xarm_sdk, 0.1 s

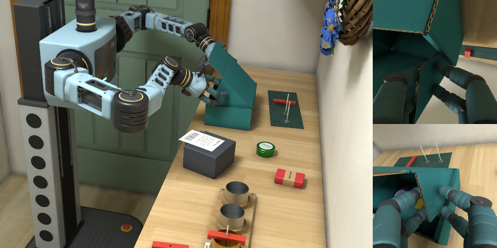R 498 46 117, 75 45 -48, 36 -89 -28, 12, tips 18 -16 132, 19 12 130, -19 16 131, -19 -15 132. L 511 274 117, 76 -45 -46, 35 89 -28, 0, tips 18 7 129, 19 -8 131, -19 -11 131, -19 2 126. Base. Camera 672 -1439 785, -17 87 -47, 98 21 5
right.set_servo_cartesian([497.5, 46.0, 117.5, -150.0, -56.4, -3.8])
right.set_gripper_position(92)
right.move_thumb(18.4, -16.2, 131.9)
right.move_index(18.6, 12.1, 129.6)
right.move_middle(-18.6, 15.9, 131.3)
right.move_ring(-18.6, -14.6, 131.9)
left.set_servo_cartesian([510.7, 273.7, 117.2, -148.8, 57.2, -174.7])
left.set_gripper_position(0)
left.move_thumb(18.4, 6.9, 129.3)
left.move_index(18.6, -8.2, 131.3)
left.move_middle(-18.6, -11.2, 131.2)
left.move_ring(-18.6, 1.5, 126.2)
base.move(0.0, 0.0, 0.0)

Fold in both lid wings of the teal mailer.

right.set_servo_cartesian([458.2, 39.4, 134.5, -154.8, -54.8, 2.2])
right.set_gripper_position(307)
right.move_thumb(18.4, -26.3, 131.0)
right.move_index(18.6, 29.1, 130.5)
right.move_middle(-18.6, 27.9, 130.3)
right.move_ring(-18.6, -27.3, 131.0)
left.set_servo_cartesian([511.6, 272.6, 112.5, -150.0, 56.2, -176.3])
left.move_thumb(19.0, 1.1, 127.0)
left.move_index(18.6, 9.7, 121.3)
left.move_middle(-18.6, 6.0, 123.5)
left.move_ring(-18.6, -5.3, 124.2)
base.move(-0.2, -0.1, 0.0)
